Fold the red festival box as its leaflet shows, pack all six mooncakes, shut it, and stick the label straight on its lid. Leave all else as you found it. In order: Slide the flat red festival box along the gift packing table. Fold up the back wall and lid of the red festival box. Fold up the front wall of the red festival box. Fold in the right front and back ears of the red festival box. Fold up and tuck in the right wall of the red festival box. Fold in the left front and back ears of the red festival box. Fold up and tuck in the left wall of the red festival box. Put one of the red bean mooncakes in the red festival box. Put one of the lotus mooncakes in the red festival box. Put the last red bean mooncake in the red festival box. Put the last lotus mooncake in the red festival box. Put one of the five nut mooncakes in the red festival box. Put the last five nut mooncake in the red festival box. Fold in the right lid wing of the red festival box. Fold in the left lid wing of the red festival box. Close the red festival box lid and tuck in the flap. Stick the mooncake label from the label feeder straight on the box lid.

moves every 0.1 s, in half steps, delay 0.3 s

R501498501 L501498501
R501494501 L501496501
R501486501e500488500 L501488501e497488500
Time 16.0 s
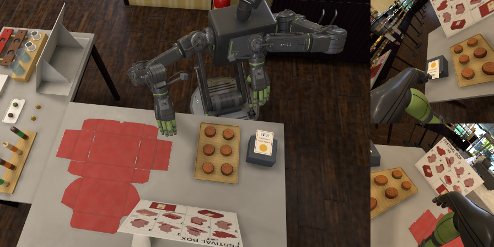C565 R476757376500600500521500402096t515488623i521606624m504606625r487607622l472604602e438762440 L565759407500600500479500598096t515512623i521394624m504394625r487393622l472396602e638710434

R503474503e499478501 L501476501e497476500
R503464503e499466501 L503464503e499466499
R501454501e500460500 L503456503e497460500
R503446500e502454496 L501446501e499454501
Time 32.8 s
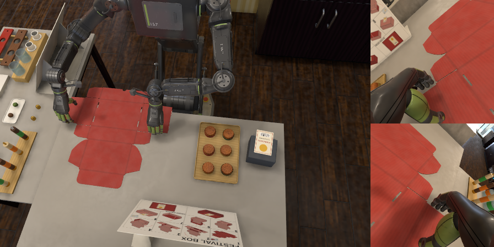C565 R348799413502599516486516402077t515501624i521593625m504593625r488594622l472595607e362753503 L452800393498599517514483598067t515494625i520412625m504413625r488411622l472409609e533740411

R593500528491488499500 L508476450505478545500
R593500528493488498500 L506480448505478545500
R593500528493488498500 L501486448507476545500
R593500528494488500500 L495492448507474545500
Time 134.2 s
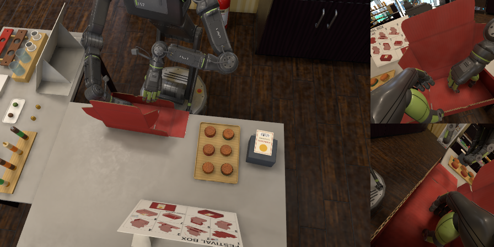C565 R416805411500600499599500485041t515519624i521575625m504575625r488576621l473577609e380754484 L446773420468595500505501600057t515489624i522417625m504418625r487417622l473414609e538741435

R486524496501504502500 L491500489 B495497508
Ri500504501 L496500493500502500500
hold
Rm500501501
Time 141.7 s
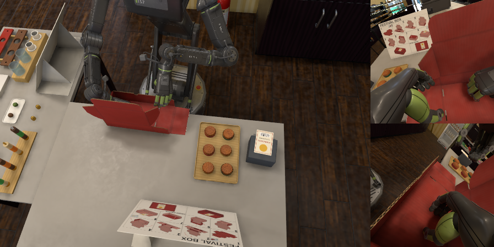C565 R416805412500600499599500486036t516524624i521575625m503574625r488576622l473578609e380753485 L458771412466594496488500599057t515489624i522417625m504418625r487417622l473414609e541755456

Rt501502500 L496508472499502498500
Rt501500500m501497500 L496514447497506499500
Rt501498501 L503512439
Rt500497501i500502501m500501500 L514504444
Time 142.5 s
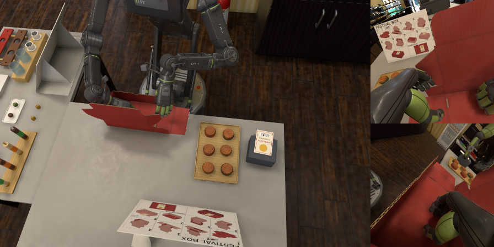C565 R416805412501600499599499486030t517527623i521574625m504571625r488576622l473578609e380753485 L460774399466594496491501600056t515489624i522417625m504418625r487417622l473414609e541754454

Rt499488501i500503500m500504500 L483502457
Rt499487501i500504500 L484502463i499499500
Rt499486502i500505501m499503500 L507500487
Rt498485502 L534496508i500497500
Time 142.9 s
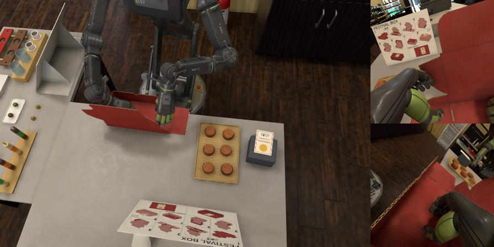C565 R416805412501600499599499486032t516526623i521573625m504573625r488576622l473578609e380753485 L460775389466594497491500600056t515489624i521419625m504417625r487417622l473414609e539751451

Rt498483502i501506501 L557496516i500497500
Rt498482502 L563496515
Rt498481501i501507501 L542496509i500499500
Rt497480502i501508502m500501501 Li500501500
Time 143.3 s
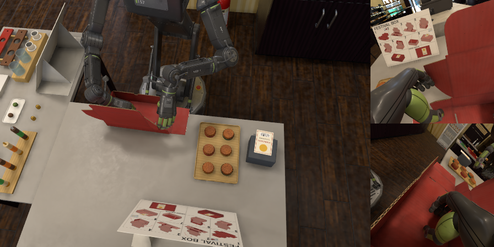C565 R416805412501600500599499486034t516525623i521572625m504576625r488576622l473578609e380753485 L464775387466594496491501600057t515489624i521418625m504417625r487417622l473414609e540750451

Rt497479501i501509501
Rt497480501 L496500500
Rt497480501i500510501
Rt497480501m501500501
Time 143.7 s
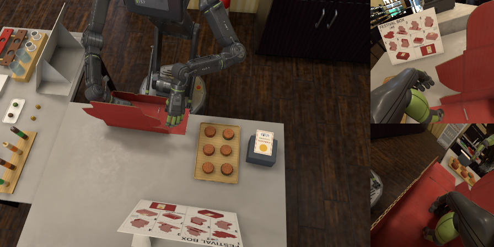C565 R417805412500600499599500486037t516522624i521572625m503576625r488576622l473578609e380753485 L471774388466594496491501600057t515489624i521417625m504417625r487417622l473414609e548749454

Rm501500500
Rt497481500i500505500 L499500503
hold
Ri500504500m500499500
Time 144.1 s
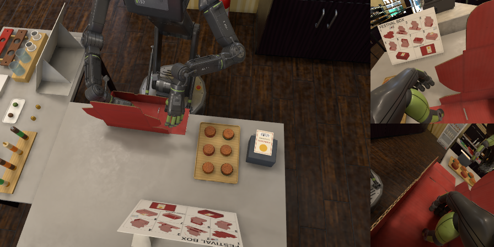C565 R417805412500600499599500486043t515519625i521577626m504576626r488576622l473578609e380753485 L471774388466594496491501600057t515489624i521417625m504417625r487417622l473414609e548749454

Ri500503500
Rt498485500
Ri500502501 L495520496502496499500
Rt498487500 L495556491503490496500
Rt498488500i500501501 L493584488502484495500
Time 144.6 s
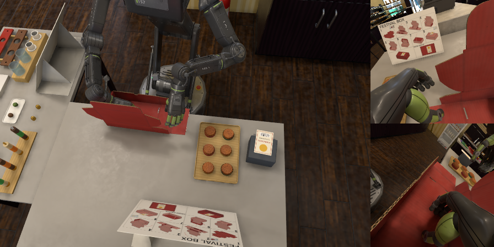C565 R417805412499600500599500486046t515516625i521578625m504576625r488576622l473578609e380753485 L471775389466594496491501600057t515489624i521417625m504417625r487417622l473414609e548749455

Rt498490499i501501500 L492590486502482495500e472528511
Ri501500500 L484578493502484495500
Rt499492500 L471554502500490496500
Rt499493500i500499500 L466528521499494498500
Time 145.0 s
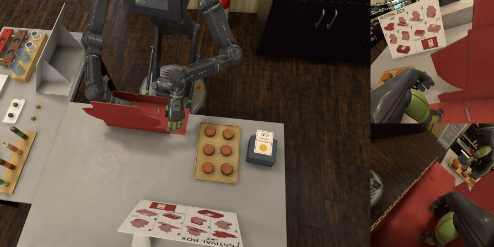C565 R417805412500600499599500486047t514514625i521578626m504575626r488576622l473578609e380753485 L471788387469595495483500598057t515489624i521417625m504417625r487417622l473414609e545753456

Rt499495500i500498500 L470510540
Rm499500500 L481498552500506500500
Rt499497501i500497500 L489496559499518503500
Rt499498501i500496500 L490498556501530506500m499501500
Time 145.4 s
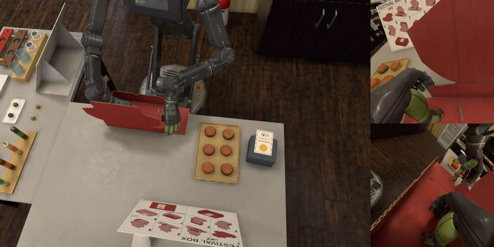C565 R417805412500600500599500486048t515514624i521578626m504575625r488576622l473578609e380753485 L466798389471596493476500597057t515489624i521417625m504417625r487417622l473414609e538758458

Rt499499501 L480498546499540507500
Rt499499501i500495500 L463500532498542505500m500501500
Rt500500501i500494500 L445502521501540502500i501502500e496486481
Rt500501500 L434500514501530502500e475494475
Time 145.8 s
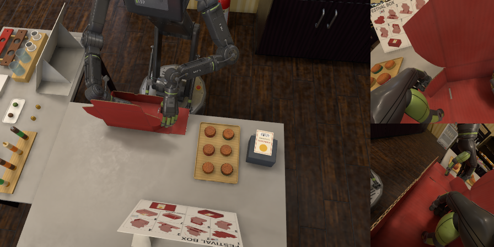C565 R417805412500600499599500486048t514514624i521578626m504575625r488576622l473578609e380753485 L463797401468595498491500600058t515489624i520416625m504416626r487417622l473414609e543759462

Rt500502500i500493499 L431500511e457508481
Ri500492499 L470500508500504500500e481506495
Rt500503500 L537498500
Rt500503500i500494499m501500500 L586498493
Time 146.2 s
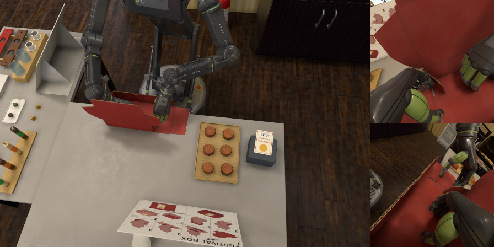C565 R417805412500600500599500486047t515514625i521578626m503575625r488576622l473578609e380753485 L452798405466594506516500599056t515489624i521418625m504417626r487417622l473414609e542757460

L602500498
Rt500503500m501499500 L596498508i500499500
Rt500504500i499499500 L586498523
Ri499501501 L566498543
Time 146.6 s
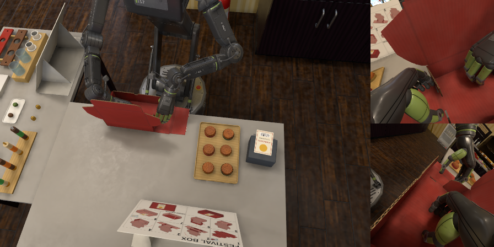C565 R416805412499600499599501486043t515516624i521572625m504576625r488576622l473578609e380753485 L460798406466594506517500599056t515489624i521418625m504417626r487417622l473414609e547756461

Rt500505501i499502501m500498501 L536498565
Ri500503501 L502500565e524492526
Rt500505501 L470502544t500501500
Ri500504500 L451502511
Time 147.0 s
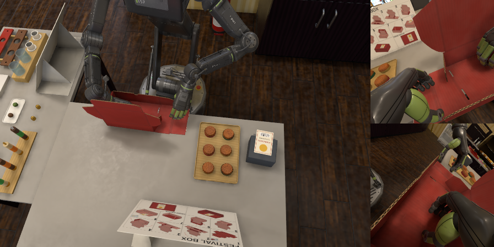C565 R416805412499600499599501486042t515517624i521571625m504576625r488576622l473578609e380753485 L478797412466594506517500599057t515489624i521417625m504417626r487417622l473414609e564748469

Rt501505499i500504500m500498500 L452500479
Rt501506499i500505500 L456500454t512495502
Rt502508499i501505501 L459498438t517492502
Rt503510499 L452498442t520491503
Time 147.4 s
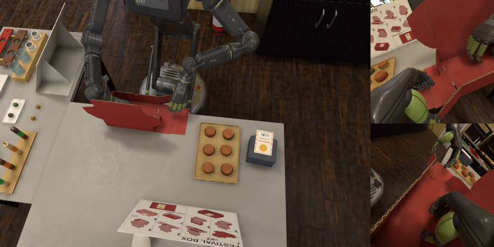C565 R416805412498600499599501486043t514516625i521572625m504575625r488576622l473578609e380753485 L474797419467594506518500598063t503495623i521417625m504417626r487417622l473414609e565749472

Rt504512499i500507501m500502501 L439498456t522493502
Rt504512499i500507501m500502501 L438498471t511495500
Rt504512499i500507501 L432500490
Rt504512499m500501501 L428500502t503498500
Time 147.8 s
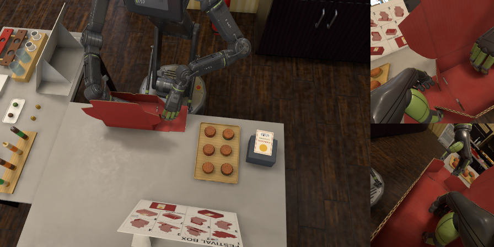C565 R415805412499600499599501486044t513514624i521572625m504573625r488576622l473578609e379753485 L465797408466594507518499598057t516489625i521417625m504417626r487417622l473414609e556752465

Rt505513499 L427500509t500499500e437520482
Rt505514499i499508502m500502501 L464498506t498501500
Rm499502501 L533496493t497502500
Rt505514499 L581498489t496503500
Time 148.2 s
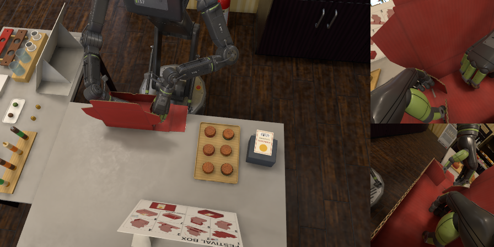C565 R415805412499600499599501486044t513515624i521573625m504574625r488576622l473578609e379753485 L451797406466594506517500598053t523485625i521417625m504417626r487417622l473414609e542758460

R506528506t505512499i499508501m499501501 L591500499496498500500t495503500
L581500519487496501500t495503500
L567502542478494498500
Rt504509499i499509501 L552506567469492497500
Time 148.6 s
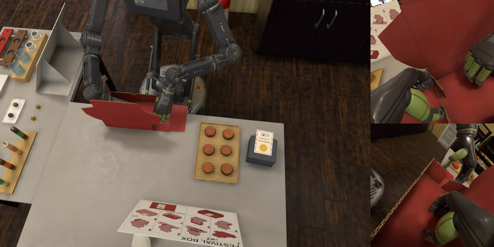C565 R414805412500600500599500486040t515520624i521574626m504575625r488576622l473578609e379753485 L458797406467594505517500599055t519487625i521417625m504417626r487417622l473414609e546756461

Rt504508499 L541508582461488496500e543514597
Rt504507499i499510501m500502501 L534512584459488496500e529522605
Rt503505499 L525518573457488497500e511526606
Rt503504499 L515526560454490496500
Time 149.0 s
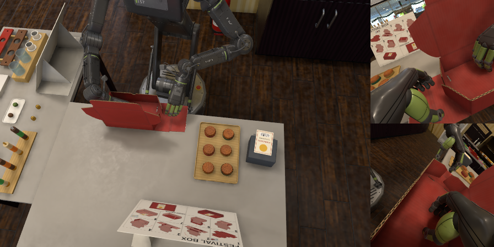C565 R415805412500600500599500486037t516522624i521574626m504575626r488576622l473578609e379753485 L472797416468594486512519597057t515489625i521417625m504417626r487417622l473414609e560755474

Rt502503499i500511500 L509534545452490492500
Rt501500500 L503544535452492488500
Rt500499500 L497550527451492486500e457534549
Rt500498501i500509501m501504501 L493556520450492489500e447536525
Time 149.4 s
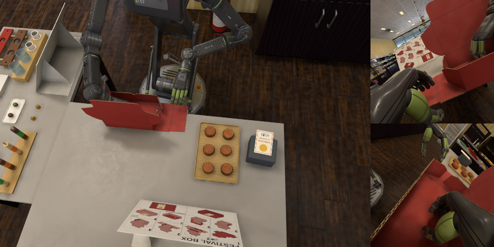C565 R415805412501600499599499486034t517525624i521573625m504574625r488576622l473578609e379753485 L477801430474585454506550587057t515489625i521417625m504417626r487417622l473414609e564760496

R503528505t499497501 L491560512451494491500
Rt499496501 L489566501456496495500
R501530506t499496501m500504501 L490572487462498501500
Rt498495501i501508501 L492564473470500503500
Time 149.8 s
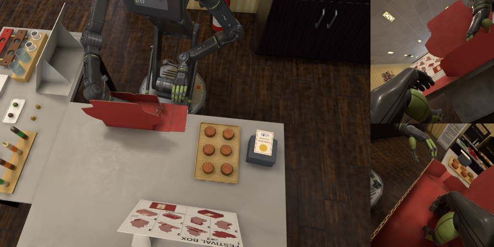C565 R415805412500600499599499486036t517524624i521577625m504574625r488576622l473578609e379753485 L477811435484564425508577564057t515489625i521417625m504417626r487417622l473414609e555767508

Rt498494501 L491538459485500502500
Rt497493501 L491514452496500500500
Rt497492501i501508501 L494494457
Rm499503501 L498476467504500503500m500499500
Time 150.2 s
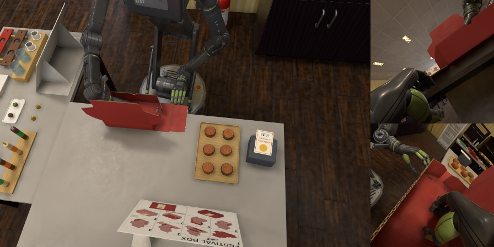C565 R415805412500600499599500485037t517523624i521576625m505575625r488576622l473578609e380753485 L475823431484542411507591541057t515489625i521417625m504417626r487417622l473414609e539775504

Rt496491501 L496454481511500508500
R498530508t496491501 L494440490520502512500
Rt496490501i501506500 L485436494529504516500m500496500
Rt496490501 L480440493540506519500
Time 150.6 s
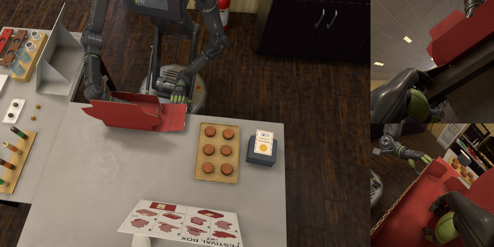C565 R416805412501600499599499485039t517522624i521576626m504576625r488576622l473578609e380753485 L474821424483542411505591542056t515490625i521417625m504420625r487417622l473414609e536775499

Rt496489501i502505500m500502500 L475446491546508518500i500497500m500500499
L471452489548510517500i500497500m500501500
Rt497489501i501501501 L470460483549512514500i500497500
Rm501501501 L472464479548516512500e522484453
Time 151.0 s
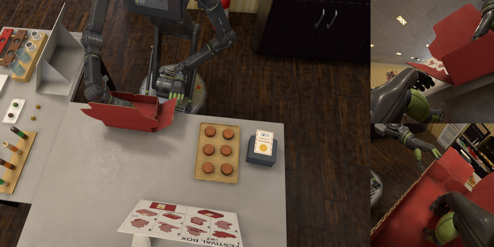C565 R416805412500600499599500485042t515521624i521579625m503576625r488576622l473578609e380753485 L471809423475560424496578563057t515490625i521419625m504416625r487417622l473414609e546772502

Rt497489501i501500501 L476468477549518509500e527476425
Ri501500500 L478474478550520507500e528466411
L482478480549522505500e528458406
Ri500499500m500499500 L486474483541522504500i501500500e527450409
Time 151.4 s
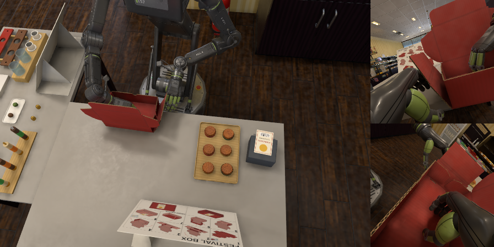C565 R416805412500600499599500485043t515519624i521578626m504577626r488576622l473578609e380753485 L465801420462579452496551586058t515490625i521416625m504417625r487417622l473414609e551769498

L490464487533520502500
Ri500499500 L497454490522520499500i501500500
Ri500498500 L499444494513520499500
L498446497505524497500
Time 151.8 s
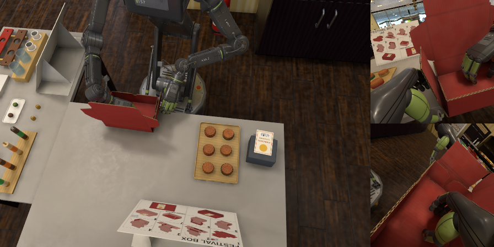C565 R417805412500600499599500485043t515518624i522577626m504576626r488576622l473578609e380753485 L462796417454587485508521597058t515490625i520417625m504417625r487417622l473414609e556761479

Rt497491500 L494456497500530496500
Ri500497500 L490468494495536491500
Rm500499500 L485482494490542490500
L483494494485546490500
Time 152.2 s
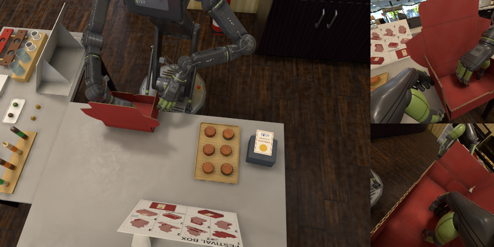C565 R417805412500600499599500485043t515518625i521577626m504576626r488576622l473578609e380753485 L462785416454589500525513596058t515490625i521417625m504417625r487417622l473414609e561750468

Ri499496500 L483500494483548491500
Rt498493501 L487500493487538493500i502500501
L492500498494520497500
hold
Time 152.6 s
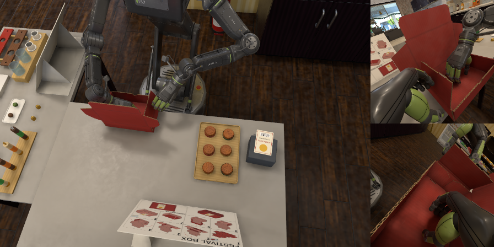C565 R417805412500600499599500485043t515517624i521577626m504575625r488576622l473578609e380753485 L460782415461592505554518582057t515490625i520418625m504417625r487417622l473414609e563741460

Ri500496500 Li502497500
Rt498494501
L493504499496510497500
Rt499494500i500495499 L488506495490530494500i501497500
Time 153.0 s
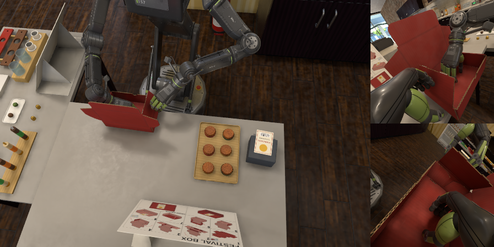C565 R417805412500600500599500486043t514518624i521576626m504575625r488576622l473578609e380753485 L459782414464593506565520573056t515490625i521419626m504417625r487417622l473414609e563737457

Rt499494500 L486508492484544493500i501497500
Ri500494499 L485508490484548493500
L482510489482548492500e476474465
Rt499495501 L481510490482550492500i501497500e472486470
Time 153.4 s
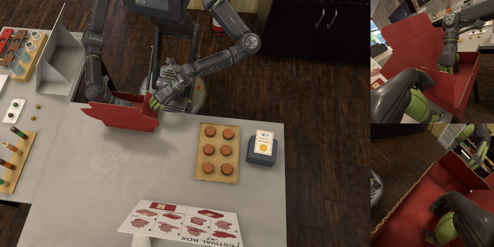C565 R417805412500600500599500486043t514518624i521577625m504575625r488576622l473578609e380753485 L458783413468595506578523558057t515490625i521418626m504417625r487417622l473414609e561734453

L480512488483550494500
Rt499496501i500495500 L480516488485550494500i500496500
L481512490488542495500
Ri500498500 L488506495
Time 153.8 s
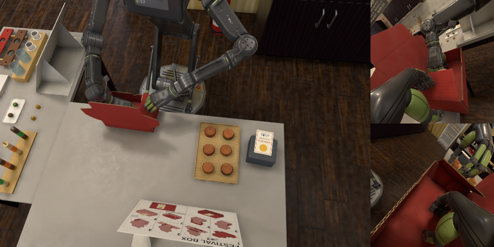C565 R417805412500600499599500486042t515518624i521574625m504575625r488576622l473578609e380753485 L456785410474597504593524528057t515490625i522418626m504417625r487417622l473414609e557731448

Ri500499500 L496502497497506499500
Rt499495501 L500502500m500499500
Ri501500500
Li499500499
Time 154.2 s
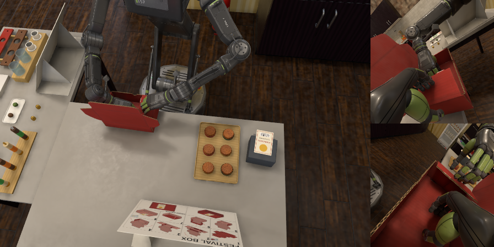C565 R417805412500600500599500486040t515519624i521573625m504576625r488576622l473578609e380753485 L453787409477597503597523505058t515490625i522416626m504418625r487417622l473414609e550733444

Rt500495501i500501500m499499500 L492506498498506497500t500501500i499499499m500498500r500499500l500499500
L481518495493518492500
Ri500501500 L473528492493526488500i500501500
Ri500502500 L473532492493524483500i500502501
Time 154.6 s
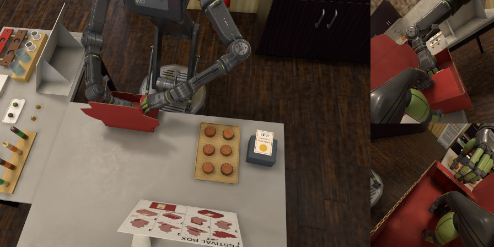C565 R417805412500600499599500486040t515519624i521573625m504576625r488576622l473578609e380753485 L453787409477597503597523504059t515490625i521415625m504417625r487417622l473414609e550733444

Ri500502501 L478534494495518480500t500498500i500503501m500500501r500501500l500502500
L486536496495510480500t500492499i500505500m500503500
Ri500502501 L493534499496504481500t501483498i500509499m500506499r500503500l500503500
Rm501499500 L500528500498502488500t501476496i500513499m500508499r500506500l500506500
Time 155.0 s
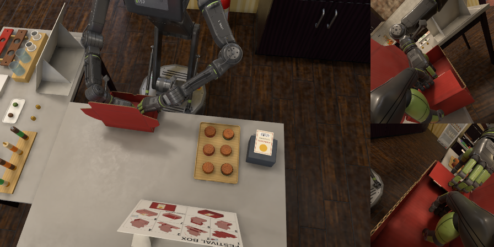C565 R416805412499600500599501486040t515520624i521574625m503576625r488576622l473578609e380753485 L449793407487599502598514487060t515490625i521416625m504416625r487416622l473413609e541735441

L500522500500500491500t501484498i500508500m500505500
Rt499493500i500503500 L498522501499500494500t501482497i500510499m500508500r500508500l500507500
L497520502t501482496i500511498m500507499r500508500l500507500
Rm500501500 L497518504t501480495i500510498m500507499r500507500l500506500e497502499
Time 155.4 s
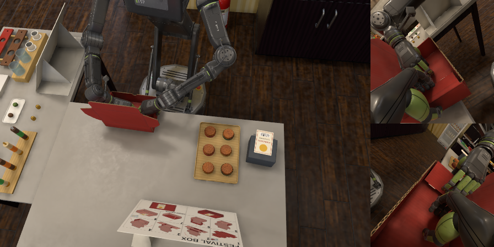C565 R416805412500600500599500486039t515520624i521574625m504575625r488576622l473578609e380753485 L449799407498600500598502483043t516480624i521424625m504422624r487420622l473419609e535735438

Ri500504501 L499518503500500500500t502479495i500508499m500506499r500505500l499505500
Rt500494501i499505501 L498516501t502481496r500504500l499504500
L497514502501500502500t502480495i500506499m500503500l500503500
L497510502502500503500t502480495i499508499m500504500r500502500l500503500
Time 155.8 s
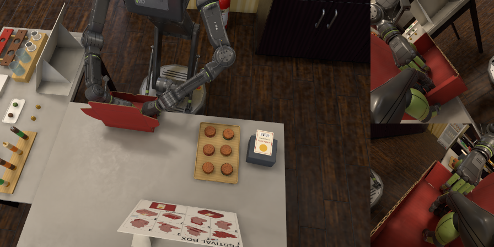C565 R416805412500600500599500486040t515519624i521573625m504574625r488576622l473578609e380753485 L451803407501600499599499483028t515474623i521433624m504430624r487429622l473427609e534735438

L499510503503500505500t502477493i499509498m500505499r500503500l500503500
Rt500493502i500506502m499501501 L501508502501500506500t502476492i499511498m500506499r500503500l500503500
L503508501t502475491i500512496m500507498r500505498l500503500
Rt501493502i500506501 L503508501502500503500t503475491i500513496r501506498
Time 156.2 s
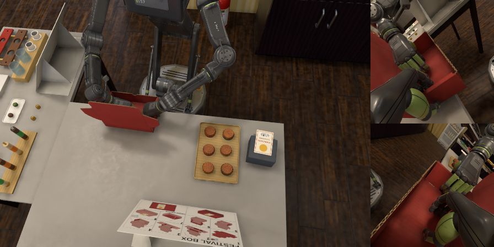C565 R416805412500600499599500486040t514520624i521574625m504575625r488576622l473578609e380753485 L451803406500600500599500483023t516471623i521434624m504433624r487433622l472431609e534736438

L503508501503500505500t503474491i500513496m500507498
Rt501492501 L503506501501500506500t503474490i500514496m500508497
Rt501491501m501499500 L503504501501498506500
L503504501501498506500t503474489i499515495m501509497
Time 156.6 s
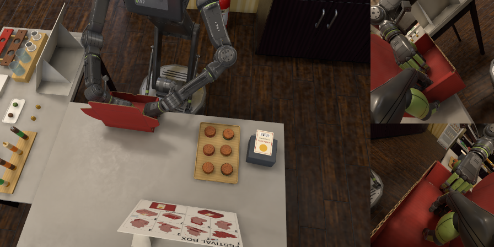C565 R416805412500600500599500486039t515521625i521574626m503576626r488576622l473578609e380753485 L452803406496600500598504483020t515469623i521435624m504434624r488435622l472435609e536736439

Rt501490500i500506500 L501502502501500506500t503472488i499518494m501511496r500505498l500503500
L501500502501500506500
L501498502501500506500t503474489i499516495m500510497r500504499l500503500
Rt500491501i500506501 L497494502502500508500t503477490i499513496m500506499r500501500l500503500
